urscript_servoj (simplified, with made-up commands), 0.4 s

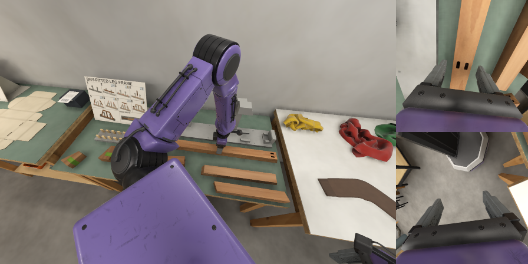R joints 138 65 34 127 87 100 -93, 323 -264 244, -38 4 -93, 88 34 -34, 94. L joints 124 7 -3 110 -1 -17 135, 435 288 71, 0 0 -100, -73 -68 0, 71. Torso joints 762. Base. Head 52 54. Camera 95 57 749, 36 46 -81, 79 -62 0
right: servoj([2.4082, 1.1360, 0.5960, 2.2193, 1.5118, 1.7510, -1.6300])
right: rq_move(0)
left: servoj([2.1721, 0.1155, -0.0534, 1.9165, -0.0088, -0.2929, 2.3534])
left: rq_move(64)
set_torso([0.762])
set_base([0.000, 0.000, 0.0000])
set_head([0.9076, 0.9416])

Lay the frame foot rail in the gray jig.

right: servoj([2.4108, 1.1391, 0.5939, 2.2219, 1.5095, 1.7523, -1.6302])
left: servoj([2.0473, 0.1148, -0.0428, 1.8427, -0.0102, -0.2346, 2.3299])
set_base([0.000, 0.000, 0.0001])
